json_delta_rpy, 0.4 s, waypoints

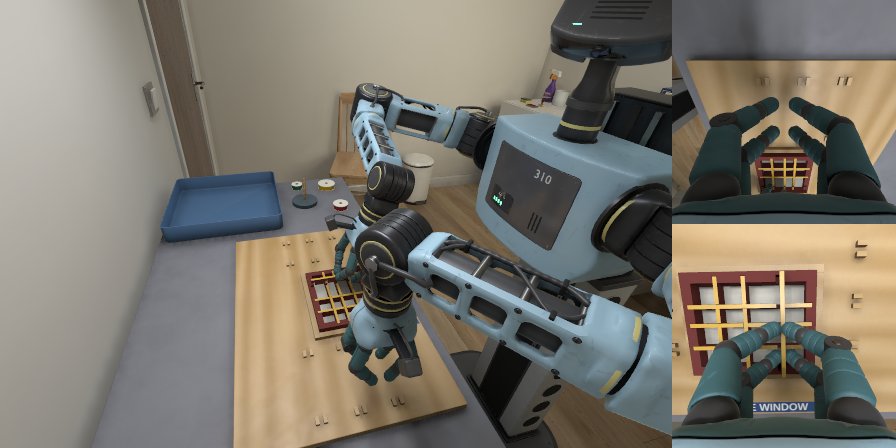R 452 -46 46, 35 0 -94, 0 -100 0, 0, tips 19 -10 130, 19 6 129, -19 8 131, -19 -9 131. L 470 194 81, 0 -2 -100, 100 0 0, 9, tips 19 13 131, 19 -13 131, -19 -13 131, -19 13 131. Base. Camera 601 464 518, -20 -81 -55, -97 23 2

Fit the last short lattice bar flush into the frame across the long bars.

{"right": {"position": {"x": 0.4, "y": -0.2, "z": 1.5}, "rotation": {"roll": 0.0, "pitch": -0.1, "yaw": 0.0}, "grip": 0.13, "thumb": {"thumb_x": 0.0, "thumb_y": -5.0, "thumb_z": 1.0}, "index": {"index_x": 0.0, "index_y": 9.6, "index_z": 2.1}, "middle": {"middle_x": 0.0, "middle_y": 6.4, "middle_z": -0.2}, "ring": {"ring_x": 0.0, "ring_y": -4.3, "ring_z": -0.1}}, "left": {"position": {"x": 0.2, "y": 0.1, "z": -0.1}, "thumb": {"thumb_x": 0.0, "thumb_y": -0.4, "thumb_z": 0.0}, "index": {"index_x": 0.0, "index_y": -0.1, "index_z": 0.0}, "middle": {"middle_x": 0.0, "middle_y": 0.9, "middle_z": -0.8}, "ring": {"ring_x": 0.0, "ring_y": 0.1, "ring_z": 0.0}}, "base": {"forward": -0.1, "left": -0.1, "turn_left": 0.0}}
